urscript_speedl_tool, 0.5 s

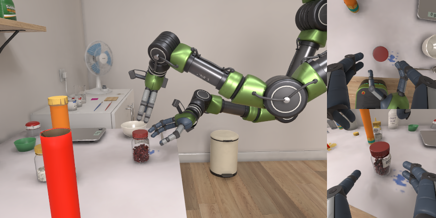R -25 298 842, -85 43 -31, -34 0 94, 94, tips 0 -56 145, 12 55 147, -12 55 147. L -69 203 818, -32 95 5, 0 -6 100, 80, tips 0 49 145, 12 -48 147, -12 -48 147. Camera 1117, -1 23 97, 100 2 0

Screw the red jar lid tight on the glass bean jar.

speedl(in_tool([0.000, 0.000, -0.043, 0.00, 0.00, 0.00]), a=5) # right
rq_move(62) # right
set_thumb([0.000, 0.000, 0.000]) # right
set_index([0.000, 0.000, 0.000]) # right
set_middle([0.000, 0.000, 0.000]) # right
speedl(in_tool([-0.030, -0.013, -0.041, -0.09, 0.24, -0.02]), a=5) # left
rq_move(93) # left
set_thumb([0.000, 0.000, 0.000]) # left
set_index([0.000, 0.000, 0.000]) # left
set_middle([0.000, 0.000, 0.000]) # left
